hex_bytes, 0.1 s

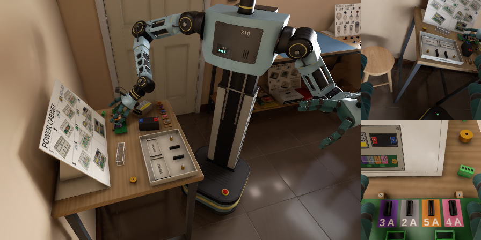R -312 678 856, -73 64 -23, -30 0 95, 112, tips 19 -64 131, 19 64 131, -19 64 131, -19 -64 131. L 409 421 499, -91 42 -6, -22 -35 91, 112, tips 19 66 131, 19 -66 131, -19 -66 131, -19 66 131. Base. Camera 733, 1 64 77, 100 -2 0

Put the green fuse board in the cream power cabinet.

7DD801820800800800000800800800800800800800800800800800800800800800800800800000800800800800800800800800800800800800800800800
